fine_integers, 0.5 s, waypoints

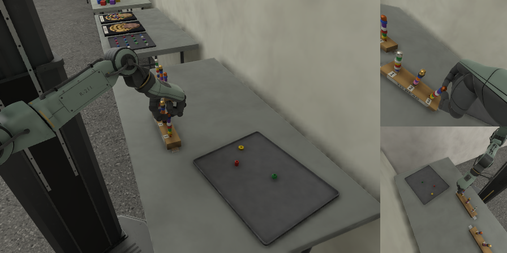R 81 348 103, -1 0 -100, 33 94 0, 2, tips 17 39 129, 25 68 130, 8 54 75, -13 51 67. Base. Camera 635 -65 594, -59 53 -61, 69 73 -3
8141,34825,10279,-5276,-30921,42,245,1683,3947,12862,2459,6783,13035,832,5420,7547,-1343,5138,6710,0,0,0

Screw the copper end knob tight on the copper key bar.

7952,34601,9872,-14017,-28157,67,37,2638,5925,11843,2829,5014,11968,835,5294,7644,-1338,5059,6759,-5,-1,3
